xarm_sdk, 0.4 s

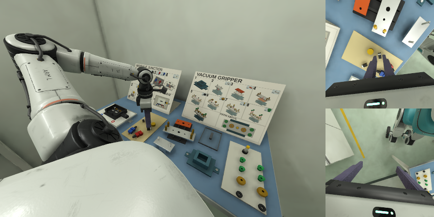R 321 -310 257, 0 0 -100, 0 100 0, 128. L 247 513 54, 0 0 -100, -36 -93 0, 22. Base. Head 63 33. Camera 111 79 443, 38 75 -55, 89 -46 0
right.set_servo_cartesian([320.8, -310.3, 256.7, -180.0, 0.0, 180.0])
right.set_gripper_position(850)
left.set_servo_cartesian([246.6, 513.4, 54.5, -180.0, -0.2, -21.4])
left.set_gripper_position(145)
base.move(0.0, 0.0, 0.0)
head.move(62.9, 33.1)

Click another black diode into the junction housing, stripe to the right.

left.set_servo_cartesian([246.7, 513.5, 39.3, -180.0, -0.2, -21.4])
left.set_gripper_position(148)
base.move(-0.2, -0.1, 0.0)
